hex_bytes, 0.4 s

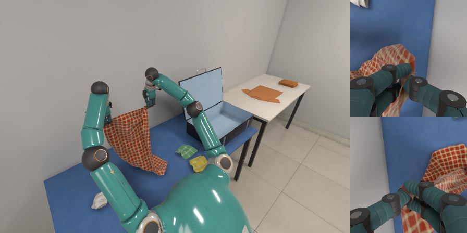R -176 528 915, -21 94 26, 61 34 -72, 0, tips 0 -6 145, 12 2 146, -12 4 147. L -385 528 738, -22 94 27, -60 -35 72, 0, tips 0 -3 143, 12 -5 147, -12 -4 147. Base. Camera 1011, -1 56 83, 100 1 0

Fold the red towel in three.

81B5785DABA18077FEFFF80080080080080080080080080080EA885DF45E801802FFF800800800800800800800800800800800800
